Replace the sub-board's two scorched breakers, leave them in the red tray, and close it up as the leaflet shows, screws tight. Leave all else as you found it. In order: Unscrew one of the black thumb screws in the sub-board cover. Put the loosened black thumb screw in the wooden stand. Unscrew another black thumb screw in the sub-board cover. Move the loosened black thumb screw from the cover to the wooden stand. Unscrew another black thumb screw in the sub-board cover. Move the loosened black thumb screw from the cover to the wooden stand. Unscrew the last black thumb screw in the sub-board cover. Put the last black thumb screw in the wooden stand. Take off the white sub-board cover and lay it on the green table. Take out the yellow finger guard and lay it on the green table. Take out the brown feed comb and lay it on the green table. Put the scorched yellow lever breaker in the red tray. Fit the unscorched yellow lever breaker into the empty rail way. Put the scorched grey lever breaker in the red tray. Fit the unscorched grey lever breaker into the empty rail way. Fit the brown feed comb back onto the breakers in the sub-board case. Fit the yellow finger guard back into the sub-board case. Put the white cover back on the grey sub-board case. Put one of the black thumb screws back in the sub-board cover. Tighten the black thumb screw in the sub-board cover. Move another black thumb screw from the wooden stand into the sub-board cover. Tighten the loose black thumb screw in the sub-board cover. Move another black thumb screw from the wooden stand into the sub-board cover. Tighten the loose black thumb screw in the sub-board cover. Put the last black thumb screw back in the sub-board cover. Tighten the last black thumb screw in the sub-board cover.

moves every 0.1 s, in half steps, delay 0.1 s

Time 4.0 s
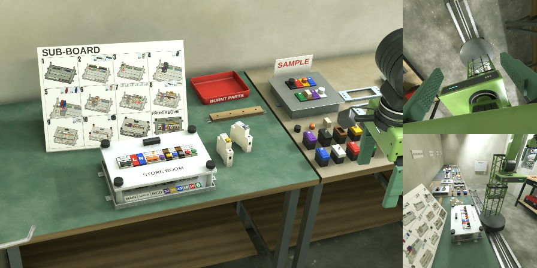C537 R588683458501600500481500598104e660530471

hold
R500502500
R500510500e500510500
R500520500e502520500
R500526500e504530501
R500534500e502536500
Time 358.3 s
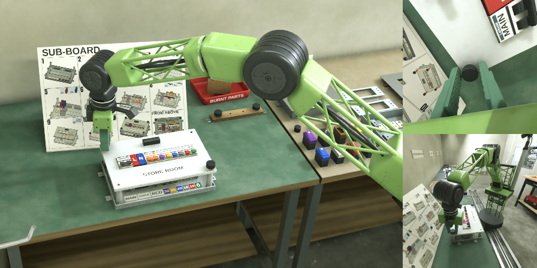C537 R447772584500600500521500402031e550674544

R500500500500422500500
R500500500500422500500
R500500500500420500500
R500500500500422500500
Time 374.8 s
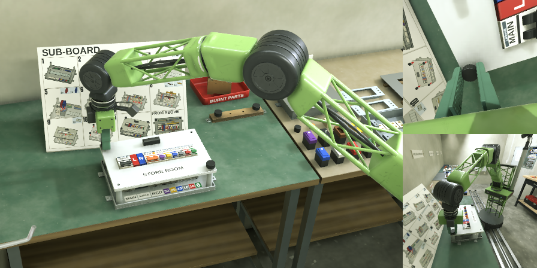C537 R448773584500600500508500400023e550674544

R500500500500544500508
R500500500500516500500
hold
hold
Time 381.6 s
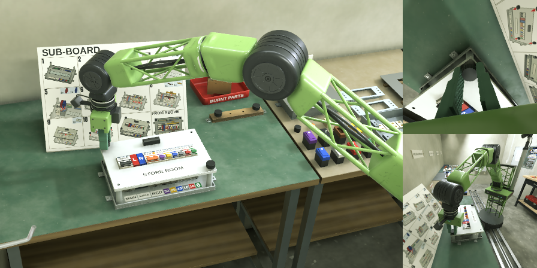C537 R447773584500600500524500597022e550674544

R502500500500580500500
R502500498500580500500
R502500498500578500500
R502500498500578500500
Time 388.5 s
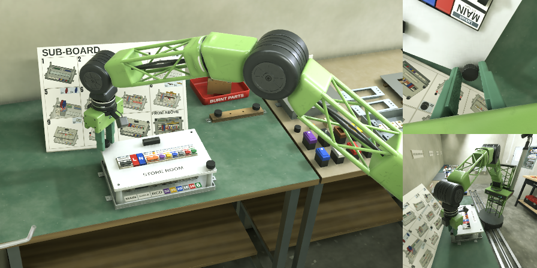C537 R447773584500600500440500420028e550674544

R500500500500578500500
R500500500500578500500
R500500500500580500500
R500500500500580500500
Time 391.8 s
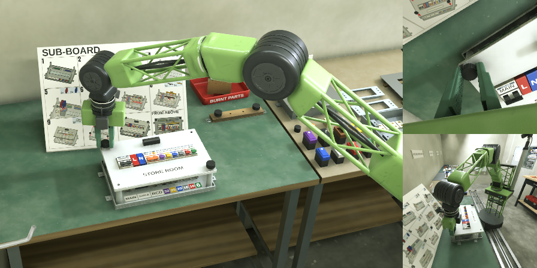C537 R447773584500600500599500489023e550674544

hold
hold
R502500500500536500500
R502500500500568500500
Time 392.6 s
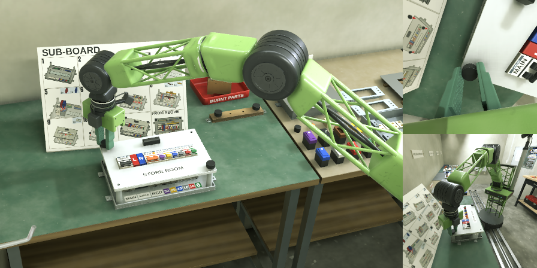C537 R447773584500600500572500430023e550674544

R500500500500528500500
hold
hold
hold
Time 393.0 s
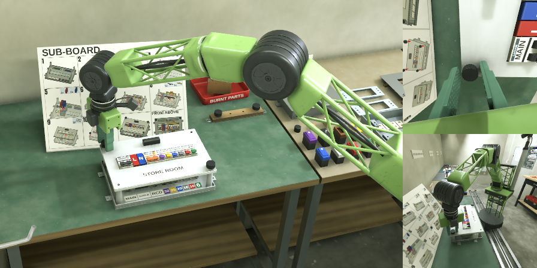C537 R447773584500600500556500417034e550674544

R500474500500498500500
R504448501500492500500
R520428511500476500500
R539428525500460500500
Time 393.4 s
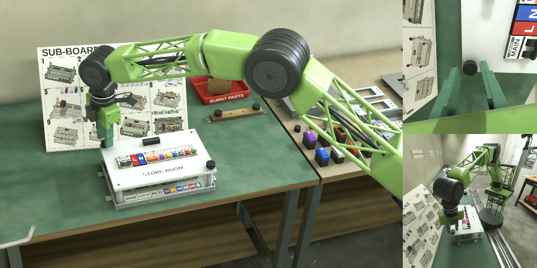C537 R448765584500600500561500421034e553670544

R563450541500458500500
R577478550498460500500
R584496556498462498500
R586500556500464498500
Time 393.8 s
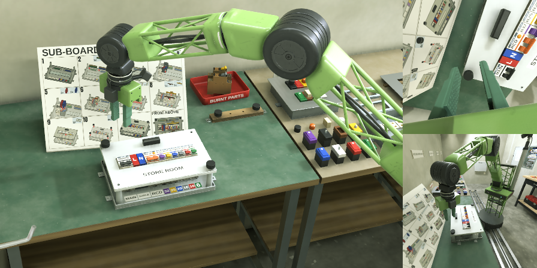C537 R463757594500600500582500443034e565658549

R586500556500464500500
R586502556500464500500
R586502556500464500500
R586502556500464500500
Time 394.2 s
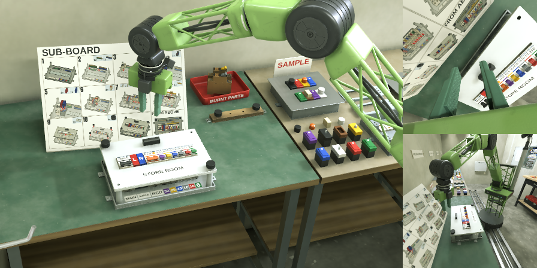C537 R482757606500600500595500469034e577649555

R587502559500464498500
R586502556500466498500
R586502554500466500500
R586502556500464500500
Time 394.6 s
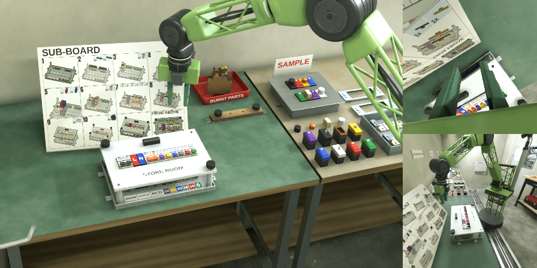C537 R501757619500600500600500495034e588642561

R586500556500464498500
R586502556500464498500
R586504556500464500500
R586502556500464500500
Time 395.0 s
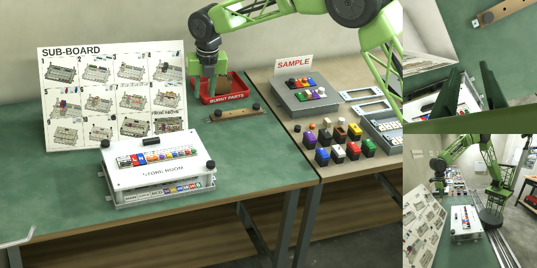C537 R520758632500600500597500523034e599638568

R586502556500464498500
R586504556500464498500
R586506556500464500500
R586510556500462500500
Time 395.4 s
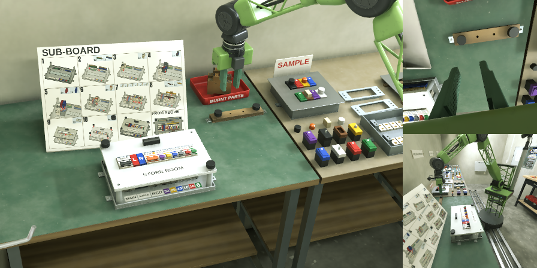C537 R539759645500600500587500549034e609635574

R578528552500458498500
R570550546500454498500
R552572534500454500500
R534584522500458500500
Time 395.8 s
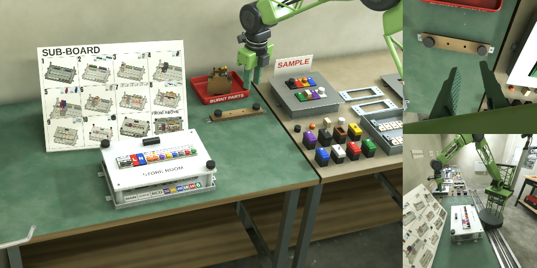C537 R556767656500600500566500575034e615638583

R516578510500470498500
R505558503500482500500
R500530500502492500500
hold
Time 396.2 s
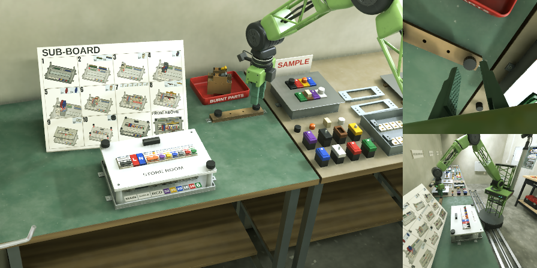C537 R559781657500600499550500587034e613643588

R500498498500500500500
R500498500
hold
hold
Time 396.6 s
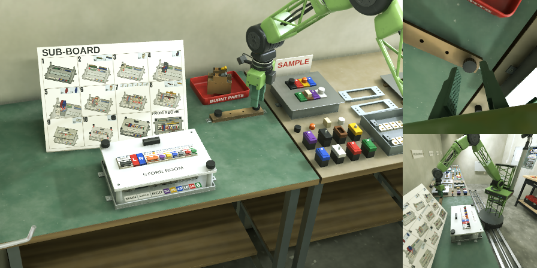C537 R559782658500600500549500587034e612643588

hold
R500512500
R500522500
R500526500
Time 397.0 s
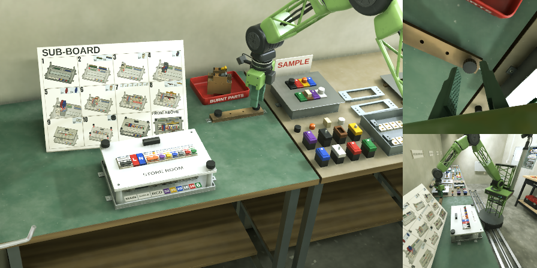C537 R559784658500600500549500587034e612645589

R502522498
R502514500
hold
hold
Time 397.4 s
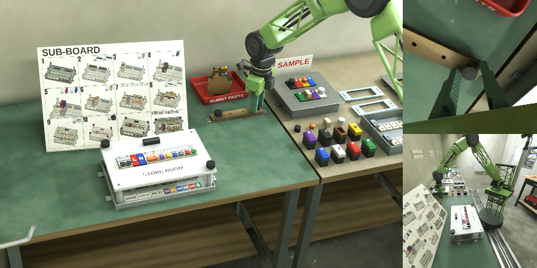C537 R559788658500600500549500587034e611646590

R500500500500500500476
hold
hold
hold
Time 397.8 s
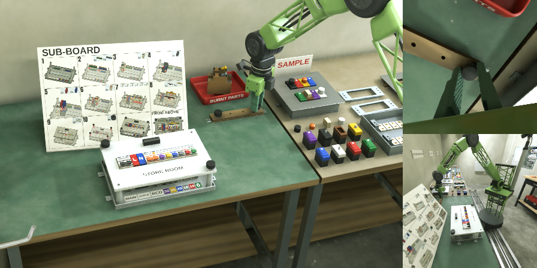C537 R559788658500600500549500587024e611646590

hold
hold
hold
hold
R500484500500498500500
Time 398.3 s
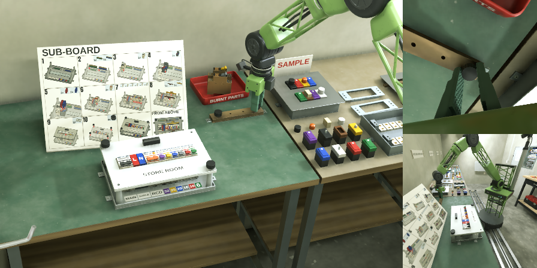C537 R559788658500600500549500587023e611646590

R498466498500490500500
R497446495500468500500
R493434494500446500500
R485428486500434500500
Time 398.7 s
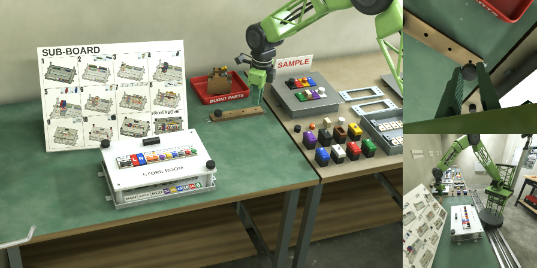C537 R558777657500600500527500596023e614641586

R477434476500428500500
R468448468500426500500
R462456461500426500500
R450466450500426500500
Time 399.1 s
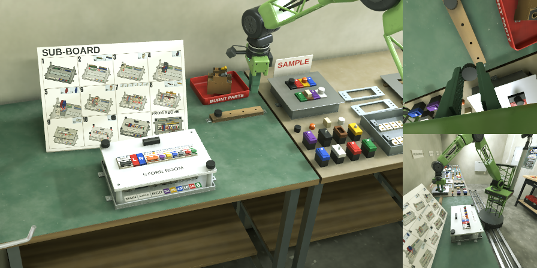C537 R552764650500600500472500596023e613635578

R443474442500426500500
R438484437500426500500
R435490434500426500500
R433490434500426500500
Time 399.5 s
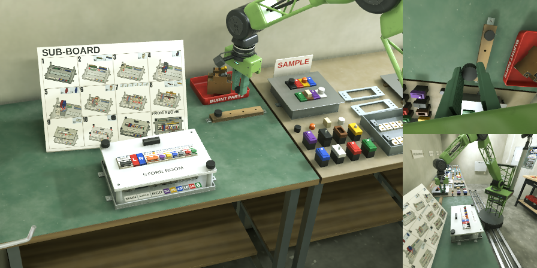C537 R538760636500600500424500565023e607633569

R433490434500426500500
R433490434498426500500
R433490432498426500500
R433490432500426500500
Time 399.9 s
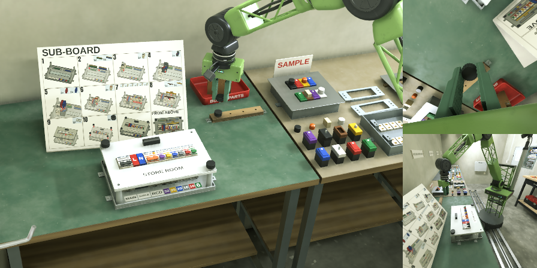C537 R523758621500600500401500513023e600633560

R435492434500426500500
R440500439500426500500
R448516449500428502500
R463536463500428502500
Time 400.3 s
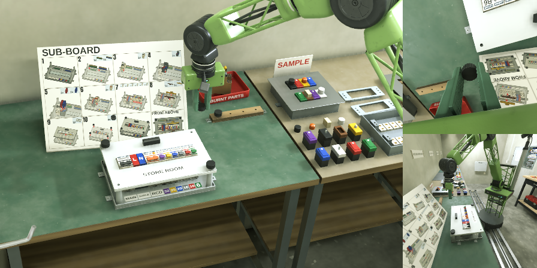C537 R510758608500600500409500458023e592635553

R477552476500432500500
R489552487498450500500
R497542495500472500500
R500524500500488500500
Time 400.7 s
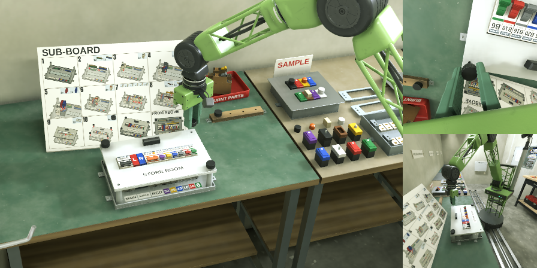C537 R507769604500600500432500427023e587639554

hold
hold
hold
R500500502
R500502502
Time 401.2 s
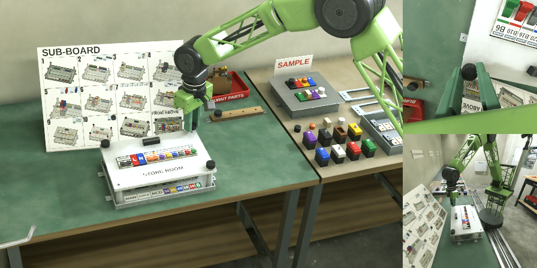C537 R507770604500600500433500426023e587640554

R500506502
R500508500
R500508500
R500508500
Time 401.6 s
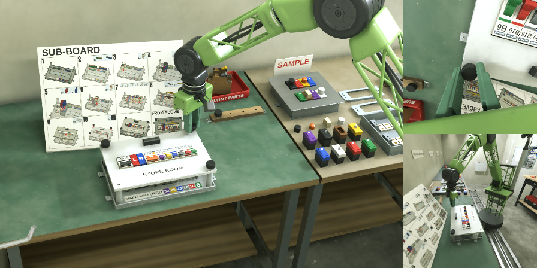C537 R507771604500600500433500426023e586640555

R500508500
hold
R500500500
hold
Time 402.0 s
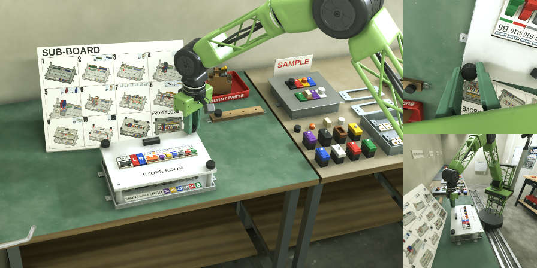C537 R507772604500600500433500426023e586641555

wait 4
R500500500502506500500
R500500500502534500500
R500500500500564500500
R500500500500576500500
